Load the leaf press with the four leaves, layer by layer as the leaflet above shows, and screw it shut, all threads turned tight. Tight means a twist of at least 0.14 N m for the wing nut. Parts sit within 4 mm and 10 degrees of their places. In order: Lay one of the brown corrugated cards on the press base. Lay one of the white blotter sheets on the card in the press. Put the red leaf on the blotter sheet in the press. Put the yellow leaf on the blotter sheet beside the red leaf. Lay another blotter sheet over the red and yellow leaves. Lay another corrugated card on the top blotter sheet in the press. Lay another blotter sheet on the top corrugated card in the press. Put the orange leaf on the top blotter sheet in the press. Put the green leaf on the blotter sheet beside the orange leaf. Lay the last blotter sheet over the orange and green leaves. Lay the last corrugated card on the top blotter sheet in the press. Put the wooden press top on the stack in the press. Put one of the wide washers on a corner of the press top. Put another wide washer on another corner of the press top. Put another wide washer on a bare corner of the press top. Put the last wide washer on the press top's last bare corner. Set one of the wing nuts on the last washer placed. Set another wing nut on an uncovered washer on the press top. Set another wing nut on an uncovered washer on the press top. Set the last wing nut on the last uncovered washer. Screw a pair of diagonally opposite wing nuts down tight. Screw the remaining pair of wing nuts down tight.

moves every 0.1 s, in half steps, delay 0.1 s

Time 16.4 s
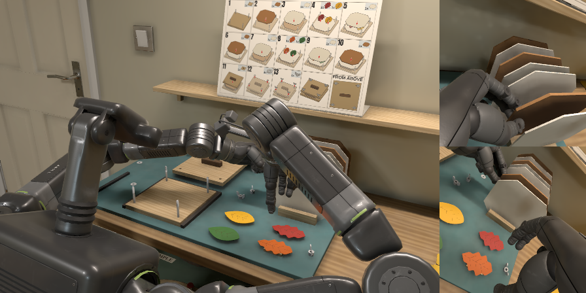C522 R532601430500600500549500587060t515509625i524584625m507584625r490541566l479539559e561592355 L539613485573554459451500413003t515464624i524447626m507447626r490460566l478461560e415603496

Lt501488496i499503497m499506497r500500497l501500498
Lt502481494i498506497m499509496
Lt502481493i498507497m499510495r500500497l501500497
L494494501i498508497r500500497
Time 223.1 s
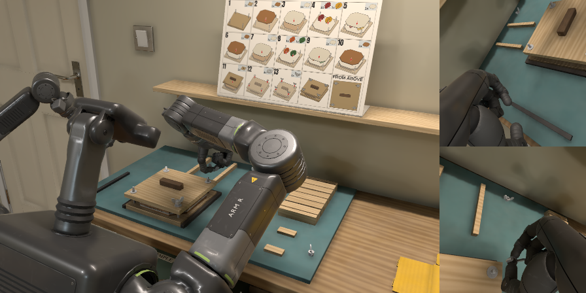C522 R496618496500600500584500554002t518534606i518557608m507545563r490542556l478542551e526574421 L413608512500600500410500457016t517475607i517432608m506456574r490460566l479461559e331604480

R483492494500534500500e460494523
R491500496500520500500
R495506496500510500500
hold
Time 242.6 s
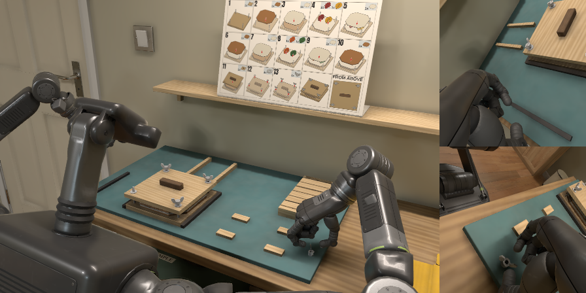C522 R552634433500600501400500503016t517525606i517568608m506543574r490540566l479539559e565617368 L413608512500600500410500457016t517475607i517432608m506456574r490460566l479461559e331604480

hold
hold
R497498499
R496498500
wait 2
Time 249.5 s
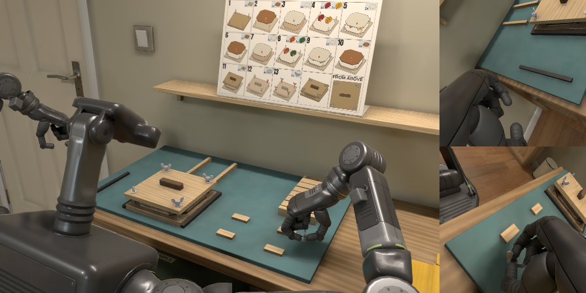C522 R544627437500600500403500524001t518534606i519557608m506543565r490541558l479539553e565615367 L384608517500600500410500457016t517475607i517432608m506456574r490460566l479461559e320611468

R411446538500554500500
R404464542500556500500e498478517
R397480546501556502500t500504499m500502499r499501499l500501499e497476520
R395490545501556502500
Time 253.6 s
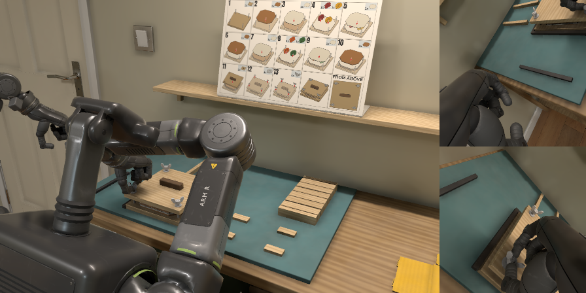C522 R444625483509600504534493594002t518534606i519557608m506545563r490542556l478541551e506570429 L384609517500600500410500457016t517475607i517432608m506456574r490460566l479461559e320611468

R501500497i501494497r500501499l500501500
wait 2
Rt500503499i500496498 Lt500497500i500503500
R498498497500502500500t500501500i500498500 L503498496t500495500i500505500
R500494496t500499500i500501500 L515500489
R501486497500498500500i500501500 L532502480499502498500t500497500i500503500
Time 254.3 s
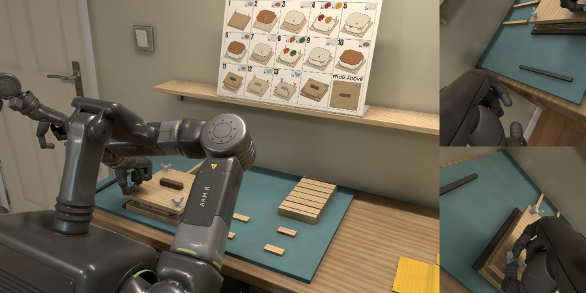C522 R444625483509600504535493593003t517534606i519558608m506545563r490543556l478542551e505570429 L384609517500600500410500457011t517471607i517435608m506456574r490460566l479461559e320611468

R503474498t500498500i500502499 L558506465498506497500
R512464500503500501500t500497500i500502499 L581510452497508495500t500502499i500502499
R536458507505504504500t500496500i499505500m500499504r500498504l500499501e523486480 L597512443497508495500t500499498i501504498m500500498r500500498l500500498
R562460513506506506500t500498500m500498507r500499503l501497503 L604514439497508495500t500501500i500501500m500500501r499500500l501500500
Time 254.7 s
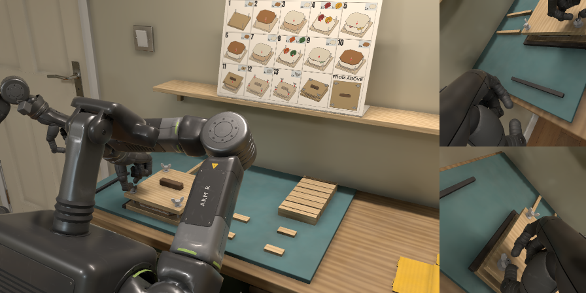C522 R446620483509600505535493594007t517531606i519560607m506545563r490543556l478542551e508568427 L398611509503600499408502460008t517470606i518438607m506456574r491460566l479461559e322610471

R591470522507508508500m500498507r500498507l501497505 L605514438494510494500t500499500i500502500m500500499r500500499l501500500e528484530
R610484528508510509500m500500506r500500504l501499505 L604514439494510494500t500499501i500498501m500500501r500500501l500500501e532480532
R621494531510512510500m500500505r500500502l501500504 L602514440496508493500e538480536
R622502530510512510500r500500502l500501503 L602516440496508493500e547482542
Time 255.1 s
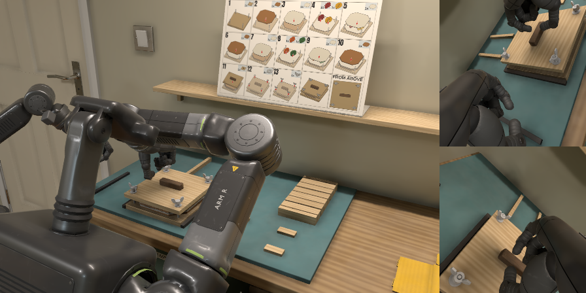C522 R465615489503600509541490591009t517530606i518564608m507543572r490541562l478539556e525570419 L420614497506600495406504466007t517469606i518438607m506456573r490460566l479461559e330605479

R615510529509510511500l500500502 L598514442496508493500e551480542
R604512526508508509500r500500502l500500502 L590510447496508493500e554478539
R581510518506508506500r500500502 L568508457497506495500
R552506510505506504500 L543504471498504497500
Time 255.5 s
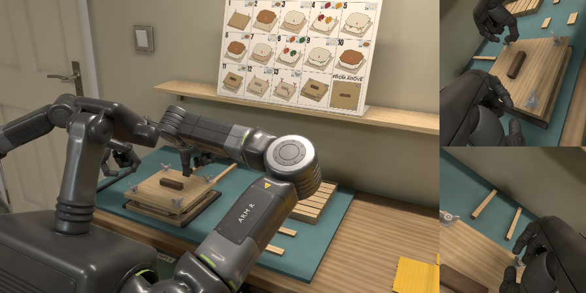C522 R488617495496599515548489587009t517530606i518564608m506543574r490541564l478539559e538578413 L440617486509599492404507472007t517468607i518437608m506456574r490460566l479461559e340601487

R523500503 L519502485
R506500499 L506498494
hold
hold
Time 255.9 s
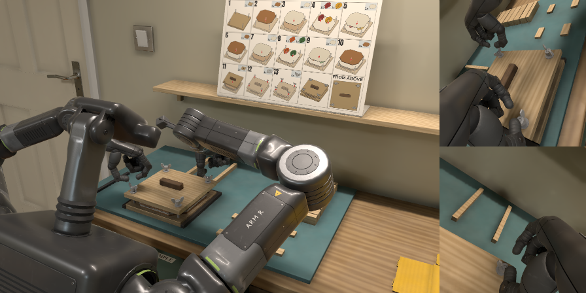C522 R493618497495599516550488586009t517530606i518564608m506543574r490541566l478539560e540579411 L443618483510599491404508473007t517468607i518437608m506456574r490460566l479461559e342601488

hold
hold
hold
R501496497
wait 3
R501512497t500501499i500498499 L502514499
R501528497t500504499i500496499m500500498r500500499l501500498 L502528499502502499500
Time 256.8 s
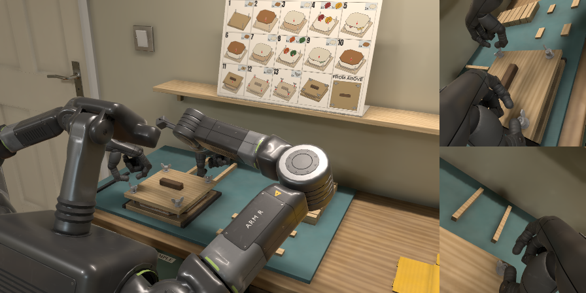C522 R493618497495599517550488586009t517530606i518564608m507543574r490541566l478539560e540579412 L444618484511599491404508473007t517468607i518437608m506456574r490460566l479461559e342601488

R502532499500502500500t500501500i500499500m500501500r500499500l501500500 L499532498
R501522497501508502500t500503499i500498499m500500499r500500499l500500499 L501522497502508499500
R500510496499538507500t500499501i500501501m500500502r500500501l500500501 L501510497503538498500
R500504496496572514500e447478541 L503502498508572493500
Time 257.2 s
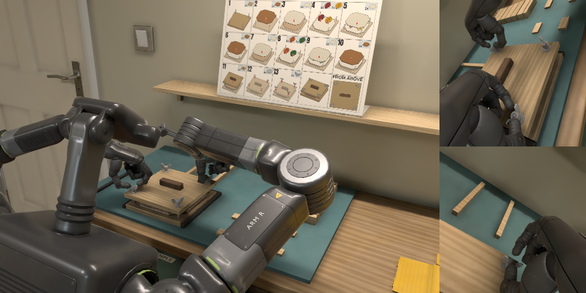C522 R493624497495598517554488583004t517533605i518561607m507543573r490540565l479539559e539581414 L444624484511599492403508478007t517468607i518437608m506456574r490460566l479461559e341605488

R498498497494590515500 L502498499509590492500
R498496497494594515500 L503498498511596491500e543516528
R498498497494596515500 L503498498511596491500
R498498497495596516500e422484544 L505498497511596491500
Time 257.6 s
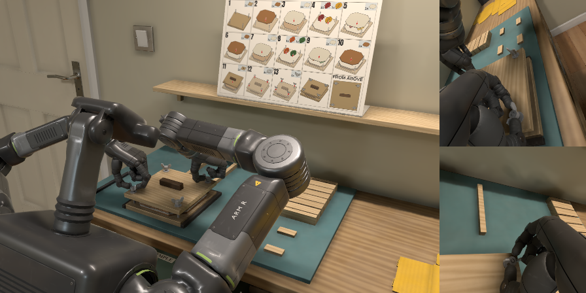C522 R493624496495598517594499534006t517531607i518562608m507543575r490540566l479539560e525578424 L444624484511599491410513541007t518469607i518437608m506456574r490460566l479461559e349608493

R498500497495594516500e416470531 L503498496511596491500
R499494498498580513500 L502496495509582492500
R501492497500510500500 L501494497501512502500t498500500
R503490498503430489500i500500499 L502490499493432508500e447490479
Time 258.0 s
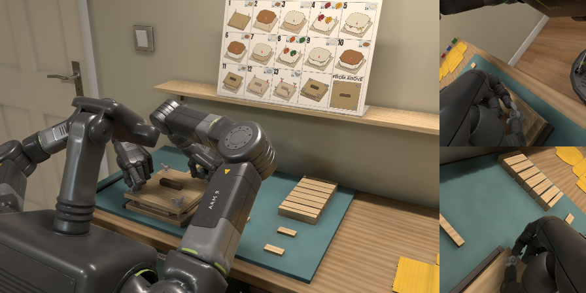C522 R492625496495598517597509476007t517531607i518563608m507543575r490540566l479539560e514574428 L444624483512599491449514585007t518469607i518437608m506456574r490460566l479461559e360610498

R504476495505388481500 L498478497490390510500e414476461
R503470496507382480500 L495470496487382510500e421470457
R502472499507388480500 L497472499487386510500t501500500e443466463
R504482500505392481500 L500482500489392509500
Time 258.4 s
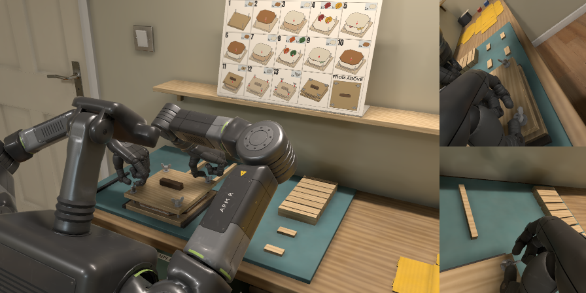C522 R493620496495598517587496550007t517531607i518563608m507543575r490540566l479539560e530571416 L444620483510599491404512525007t517469607i518437608m506456574r490460566l479461559e344604490

R503490501505394484500 L499488498489394509500
R503492501505396484500e573542450 L498492497489394509500
R502496499505400484500 L498496497488398507500
R500496500506404485500 L500496496491404508500
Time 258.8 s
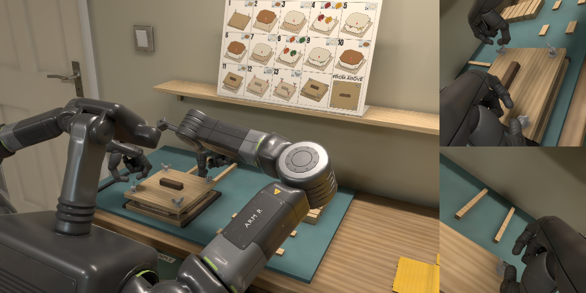C522 R493618497496599516528486595007t517531607i518563608m507543575r490540566l479539560e544580406 L443619484510599492413505451007t518469607i518437608m506456574r490460566l479461559e344596487

R501500502504408486500 L500498496489406509500e559438511
R503500501504410486500 L501498497489408509500
R500498500506410485500 L500498496491410508500
R500498500506408485500e503588542 L500498496491408508500e581434501
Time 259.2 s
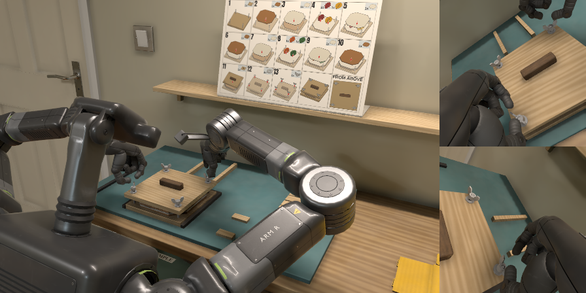C522 R493618497496599516461484591007t517531607i518563608m507543575r490540566l479539560e550591406 L443619483511599491463496407007t518469607i518437608m506456574r490460566l479461559e356584489

R498496501505404484500e482606570 L500498496489402509500
R499502498505396484500 L500498496487396510500
R497510499505388481500 L500506496485390511500e593452489
R495514498507388480500 L502516495488388511500e580448478
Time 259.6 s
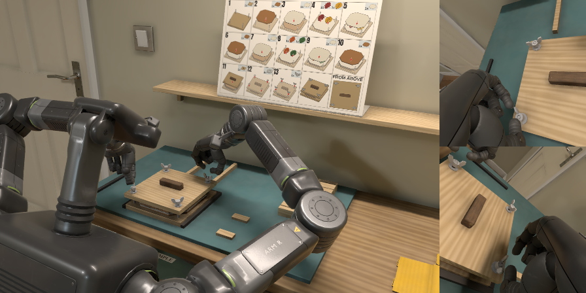C522 R493619498495599516410489543007t517531607i518563608m507543575r490540566l479539560e544606420 L443619483511599491532488406007t518469607i518437608m506456574r490460566l479461559e374571487

R494522497507422487500 L500524496493422508500e555466483
R498526497503472496500 L498528497499474503500e520494498
R502518499498538505500 L499520498503538496500e479518512
R503508498495588512500 L499508498507588492500e440532515
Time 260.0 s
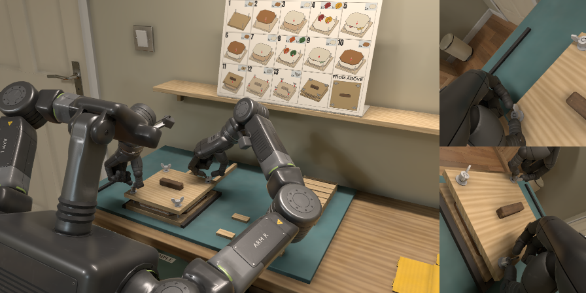C522 R492624498495598517400494503007t517531607i518563608m507543575r490540566l479539560e540608424 L443624483510599492567487427007t518469607i518437608m506456574r490460566l479461559e379568486

R503498496495606516500e559512434 L499498498510606490500e422552521
R503498496496606518500 L500496500513606490500
R502498499496600518500i500498500 L501498502513600490500i500502500
R503498496498596517500 L500496500511596491500
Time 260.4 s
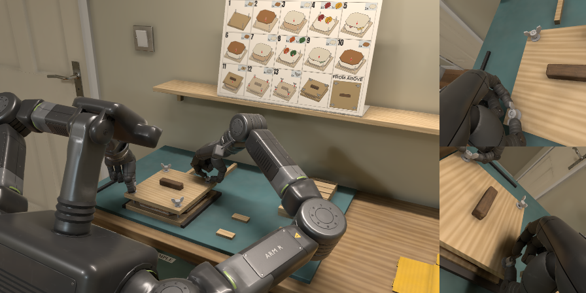C522 R493625497496599516429486569007t517531607i518563608m507543575r490540566l479539560e551608412 L443625483510599491501491400008t518469607i518436608m506456574r490460566l479461559e362579489

R503498496497594515500e508458477 L500498500511592491500i499502499e415568495
R502498495495592516500e495448491 L500498500511590491500i500502498
R500498496495592516500t501501500 L500498500511592491500t499499499
R500498496496592518500 L502496499509594492500i500502499
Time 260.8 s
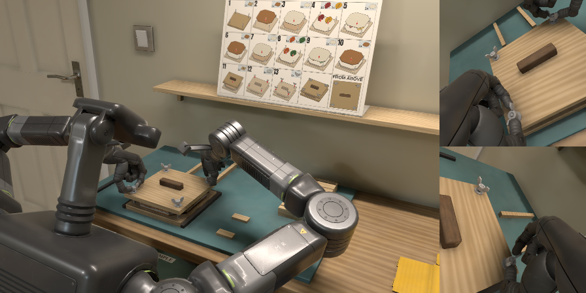C522 R493624497496599516489483598007t517531607i518563608m507543575r490540566l479539560e550598409 L443625483510599492438500421007t518469607i518437608m506456574r490460566l479461559e345593487

R501500497496596518500e460460539 L502498499509596492500
R501498497495600516500 L504498500510600490500
R498496497495602516500 L503496498510602490500e507560517
R497498495496602518500t500501499e429468558 L503498498508602491500e536572535
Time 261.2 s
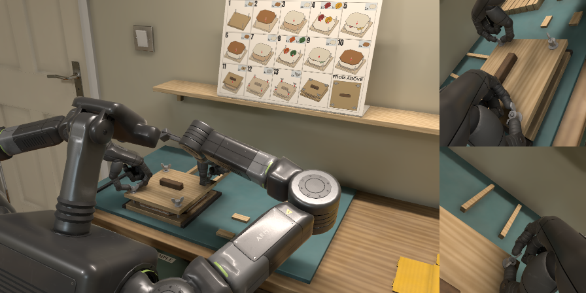C522 R493625497495599516556489582007t518531607i518562608m507543575r490540566l479539560e540591419 L444625484510599492402509480007t518469606i518438608m506456574r490460566l479461559e341604487

R497498495495608519500i499500500e415440548 L503498498509608492500
R497498495493614520500e397412533 L503498498511614491500t499499500e575542543
R497492495495618519500e386416530 L504494495512620489500i500499500
R499498498495620519500e392454533 L503502494511622491500t498499500
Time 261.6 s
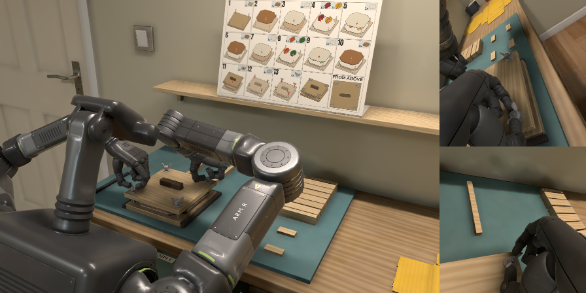C522 R492625496495598517598502518007t517531606i518563608m507543575r490540566l479539560e521576426 L444624484511599493418513555006t518468606i518438607m506456574r490460566l479461559e354614496

R499492498499560510500 L504494495504564495500
R501490497503468496500e510480481 L503492494495470503500
R504484495506402485500e562488456 L499484494490404510500t499500500
R504472495505382481500 L497472495488384511500
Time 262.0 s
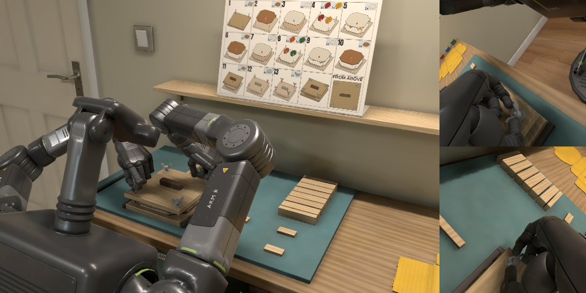C522 R492624497495599517600505501006t517531606i518562608m507543575r490540566l479539560e519571423 L444624484511599492429514569006t516468606i518437607m506456574r490460566l479461559e354613496

R503472498505382481500 L499470498487384510500t501500500
R503476501505388481500e580516443 L500478500487388510500e452462472
R501486502506392483500e577528445 L499486498486392508500e471460477
R500492500506394483500e574540449 L498490497488394507500
